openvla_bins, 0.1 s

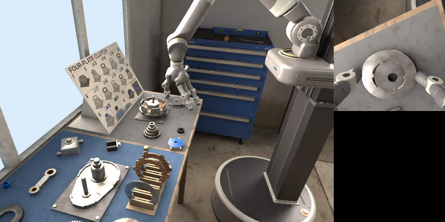R 48 -62 1187, 1 85 53, 75 34 -57, 94, tips 0 -60 176, 30 113 166, 0 57 178, -30 112 167. Camera 570, 4 -86 -51

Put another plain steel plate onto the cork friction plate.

128 128 128 128 128 128 132 128 128 128 128 126 129 128 128 128 128 126 129
